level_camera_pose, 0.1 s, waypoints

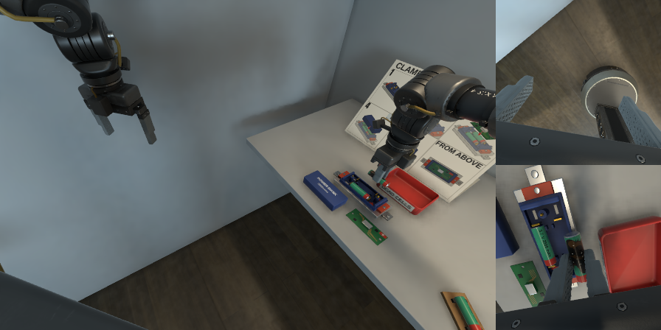R 393 506 448, 3 100 2, 86 -3 51, 17. L -282 337 434, 0 100 0, 96 0 -29, 110. Camera 584, 0 72 70, 100 0 0
R598626362503600502586497551017 L429584359500600500596500471110

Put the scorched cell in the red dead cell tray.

R610625361511599506586488550000 L430584359
